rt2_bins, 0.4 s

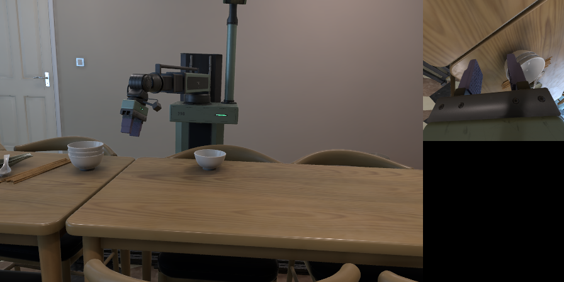R 632 -175 126, 35 -10 -93, 89 -27 37, 44. Camera 1702 176 322, -98 -5 -20, -6 100 3

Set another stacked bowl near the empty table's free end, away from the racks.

0 141 58 128 128 126 104 135
